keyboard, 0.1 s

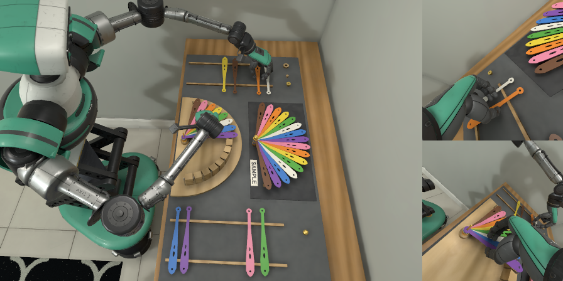R -37 899 585, -1 100 -1, -11 1 99, 21, tips 15 29 124, 24 65 126, 7 65 125, -10 40 66, -21 39 59. L 193 920 881, 0 100 0, -100 0 8, 20, tips 15 -29 125, 23 -64 126, 6 -64 126, -10 -40 66, -21 -39 59. Base. Camera 1768, -1 85 53, 100 1 0

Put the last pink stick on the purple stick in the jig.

R> d1 r6 s4 e1
